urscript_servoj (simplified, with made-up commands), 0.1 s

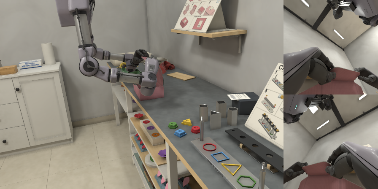R joints -5 14 81 141 -81 -101, 380 -91 1026, 26 96 -6, 18 2 98, 5, tips 16 36 124, 21 57 126, 5 56 124, -11 53 122, -29 53 109. L joints -8 15 84 144 -78 -105, 373 99 1027, 34 -94 -6, -18 0 -98, 5, tips 16 -36 123, 21 -56 127, 5 -56 125, -11 -53 122, -29 -51 109. Torso joints 598. Base. Camera 124 -1464 1318, 13 93 -33, 98 -16 -8
right: servoj([-0.0850, 0.2375, 1.4109, 2.4587, -1.4166, -1.7594])
right: rq_move(241)
right: set_thumb([0.016, 0.036, 0.124])
right: set_index([0.021, 0.057, 0.126])
right: set_middle([0.005, 0.056, 0.124])
right: set_ring([-0.011, 0.053, 0.122])
right: set_little([-0.029, 0.053, 0.109])
left: servoj([-0.1468, 0.2548, 1.4603, 2.5133, -1.3554, -1.8253])
left: rq_move(241)
left: set_thumb([0.016, -0.036, 0.123])
left: set_index([0.021, -0.056, 0.127])
left: set_middle([0.005, -0.056, 0.125])
left: set_ring([-0.011, -0.053, 0.122])
left: set_little([-0.029, -0.051, 0.109])
set_torso([0.598])
set_base([0.000, 0.000, 0.0000])

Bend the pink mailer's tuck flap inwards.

right: servoj([-0.1524, 0.3158, 1.5144, 2.5113, -1.2957, -1.6253])
right: rq_move(183)
right: set_thumb([0.015, 0.023, 0.125])
right: set_index([0.022, 0.069, 0.126])
right: set_middle([0.005, 0.069, 0.125])
right: set_ring([-0.013, 0.072, 0.121])
right: set_little([-0.032, 0.066, 0.109])
left: servoj([-0.2234, 0.3415, 1.5718, 2.5706, -1.2248, -1.6994])
left: rq_move(182)
left: set_thumb([0.015, -0.024, 0.124])
left: set_index([0.023, -0.072, 0.125])
left: set_middle([0.005, -0.068, 0.126])
left: set_ring([-0.012, -0.067, 0.121])
left: set_little([-0.033, -0.068, 0.110])
set_base([0.000, 0.000, 0.0003])
